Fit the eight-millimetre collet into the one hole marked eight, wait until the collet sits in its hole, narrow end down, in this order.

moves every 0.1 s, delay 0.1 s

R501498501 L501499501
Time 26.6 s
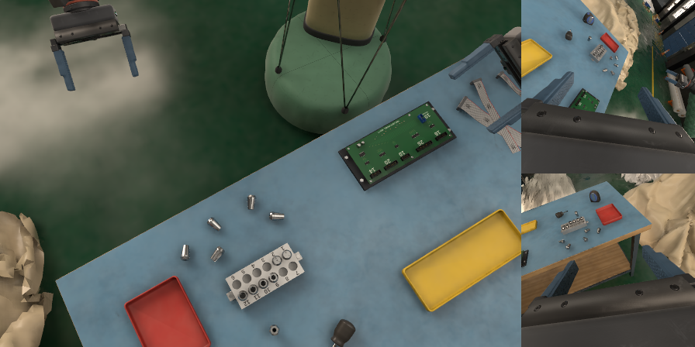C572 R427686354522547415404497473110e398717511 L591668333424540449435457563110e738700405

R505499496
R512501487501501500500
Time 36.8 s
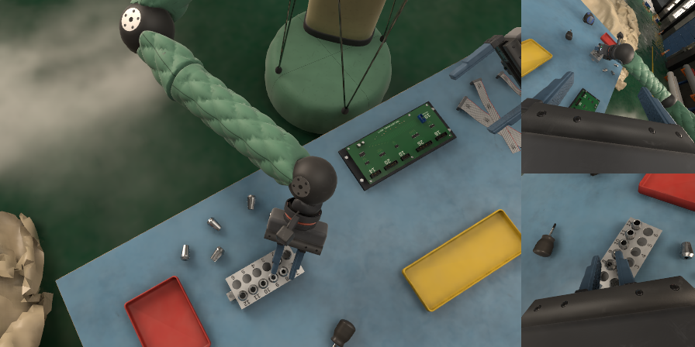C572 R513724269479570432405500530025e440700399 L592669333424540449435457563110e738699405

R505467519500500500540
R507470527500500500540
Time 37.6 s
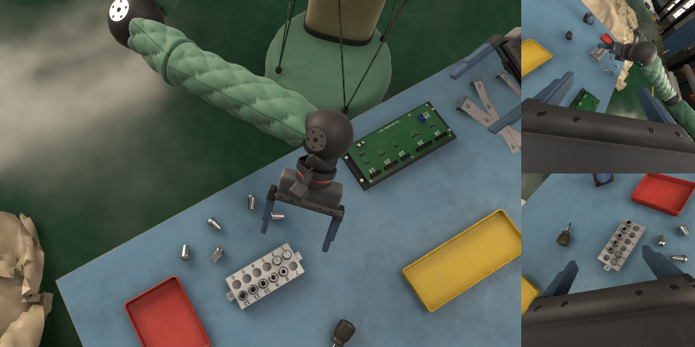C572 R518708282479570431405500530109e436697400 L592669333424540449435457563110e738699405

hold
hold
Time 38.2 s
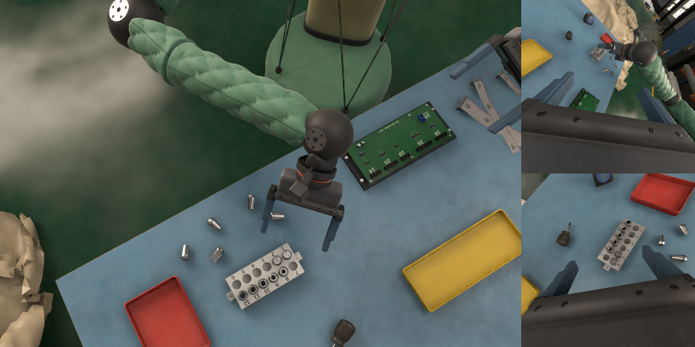C572 R518708282479570432405500530109e436697400 L591669333424540449435457563110e738699405

hold
hold
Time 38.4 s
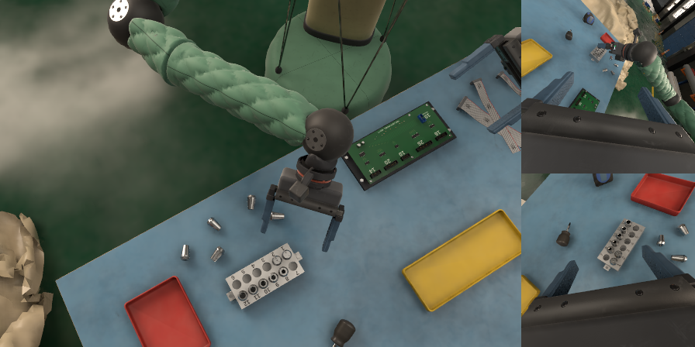C572 R518708282479570432405500530109e436697400 L591669333424540449435457563110e738699405

hold
hold
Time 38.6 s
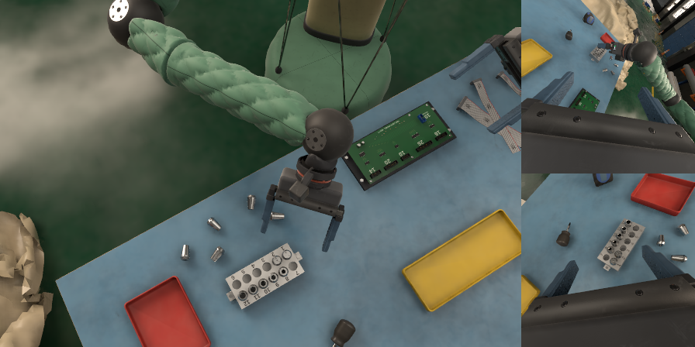C572 R518708282479570432405500530109e436697400 L591669333424540449435457563110e738699405

hold
hold
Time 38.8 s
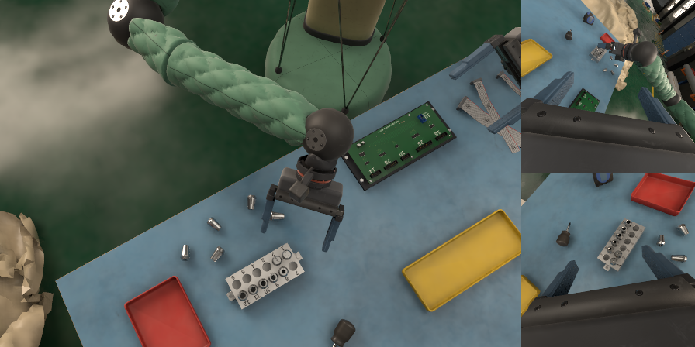C572 R518708282479570432405500530109e436697400 L591669333424540449435457563110e738699405

hold
hold
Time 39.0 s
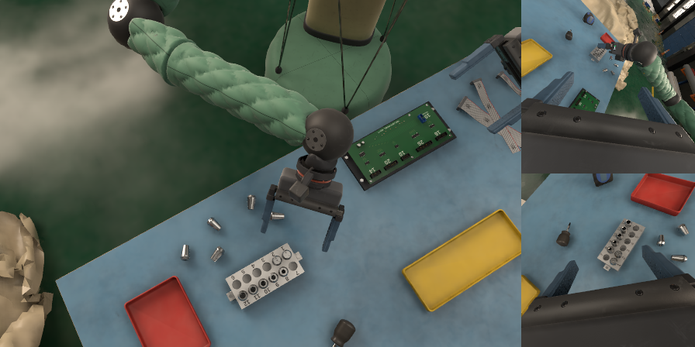C572 R518708282479570432405500530109e436697400 L591669333424540449435457563110e738699405

done
